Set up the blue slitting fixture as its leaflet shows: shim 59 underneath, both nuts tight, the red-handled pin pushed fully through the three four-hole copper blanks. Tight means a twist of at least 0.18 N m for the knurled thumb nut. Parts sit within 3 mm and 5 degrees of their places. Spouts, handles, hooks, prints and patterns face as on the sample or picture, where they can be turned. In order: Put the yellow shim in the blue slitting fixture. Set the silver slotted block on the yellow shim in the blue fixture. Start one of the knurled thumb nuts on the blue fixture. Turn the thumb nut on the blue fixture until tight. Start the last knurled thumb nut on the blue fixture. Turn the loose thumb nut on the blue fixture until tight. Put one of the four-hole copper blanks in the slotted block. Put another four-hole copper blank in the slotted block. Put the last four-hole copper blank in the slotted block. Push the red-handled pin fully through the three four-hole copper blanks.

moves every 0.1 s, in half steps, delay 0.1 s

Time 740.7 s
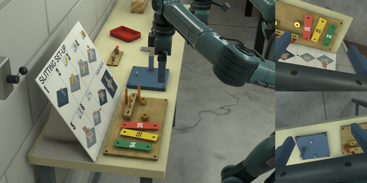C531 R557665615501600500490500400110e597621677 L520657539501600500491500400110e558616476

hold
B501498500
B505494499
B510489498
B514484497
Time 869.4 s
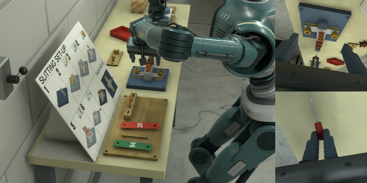C531 R520702682500600501401500516010e570637738 L510686613512584553403500523085e526621515

R497500486
R497500486
R498500484
R498500484
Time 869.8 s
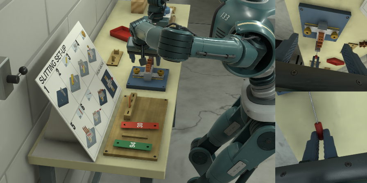C531 R520702680500600501401500516010e568637737 L510686613512584553403500523085e526621515

R498500487
hold
hold
hold
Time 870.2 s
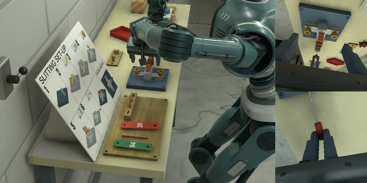C531 R520702679500600501401500516010e567637736 L510686613512584553403500523085e526621515

R499500496
R498500493500500500500
R497500489e491492495
R497500486
R497500486
R497500486
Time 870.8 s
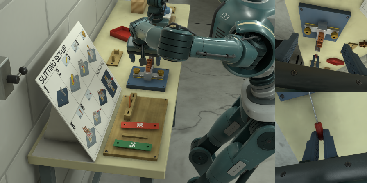C531 R519702677500600501401500516010e565635735 L510686613512584553403500523085e526621515

R497500486
R498500484
R498500484
R497500483
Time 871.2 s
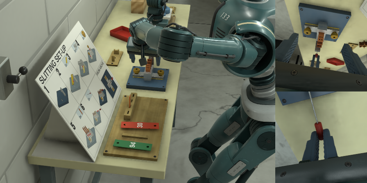C531 R519702675500600502401500516010e563635734 L510686613512584553403500523085e526621515

R497500483
R497500486
R497500486
R497500483
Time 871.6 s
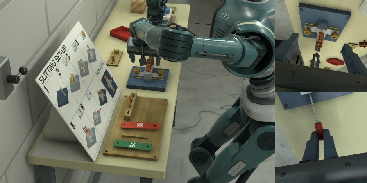C531 R519702673500600502401500516010e561635733 L510686613512584553403500523085e526621515

R497500483
R498500484
R497500486
R497500483
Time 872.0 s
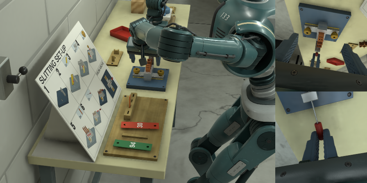C531 R518702670500600502401500516010e559635731 L510686613512584553403500523085e526621515

R497500483
R497500483
R497500486
R497500486
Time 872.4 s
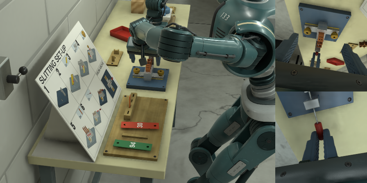C531 R518702668500600502401500516010e557635730 L510686613512584553403500523085e526621515

R497500483
R497500483
R497500483
R497500486
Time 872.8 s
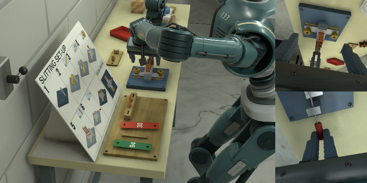C531 R518702665500600501401500516010e555635728 L510686613512584553403500523085e526621515

R497500486
R497500483
R497500483
R497500483
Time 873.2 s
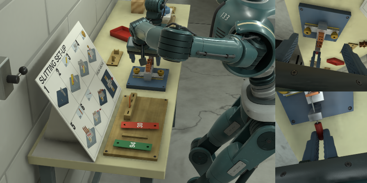C531 R517702662500600501401500516010e553635727 L510686613512584553403500523085e526621515

R497500486
hold
hold
hold
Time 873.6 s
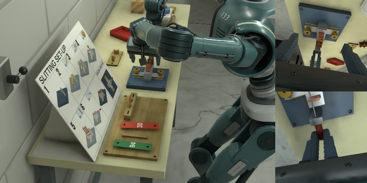C531 R517702662500600501401500516010e553635726 L510686613512584552403500523085e526621515

R499500499500500500500
hold
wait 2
R500500500
hold
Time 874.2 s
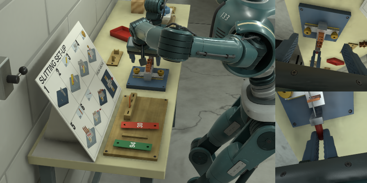C531 R517702662501600501401500516010e553635726 L510686613512584553403500523085e526621515

hold
hold
R500500500500500500512
hold
hold
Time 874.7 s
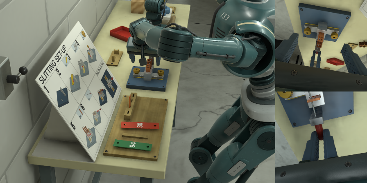C531 R517702662500600501401500516020e553635726 L510686613512584553403500523085e526621515

hold
hold
hold
R499482499
R499462499
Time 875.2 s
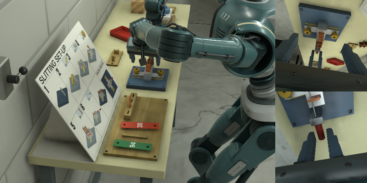C531 R517701662500600501401500516022e553634726 L510686613512584553403500523085e526621515

R503444517
R508434541
R509432554
R509438554
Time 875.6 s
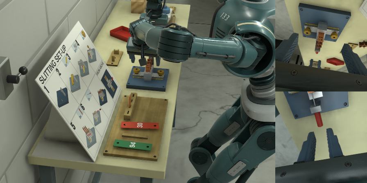C531 R518689667500600501401500516022e560630731 L510686613512584553403500523085e526621515

R506454542
R505472527
R502486513
hold
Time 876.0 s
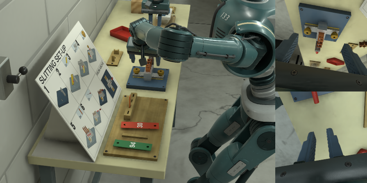C531 R519680675500600501401500516022e565628734 L510686613512584553403500523085e526621515

hold
hold
hold
hold
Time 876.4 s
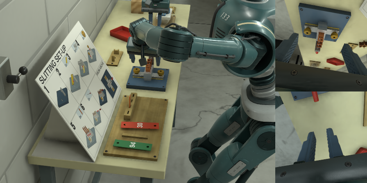C531 R519680675501600501401500516022e565628734 L510686613512584553403500523085e526621515

hold
hold
hold
hold
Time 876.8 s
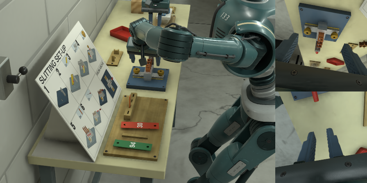C531 R519680675501600501401500516022e565628734 L510686613512584553403500523085e526621515

done
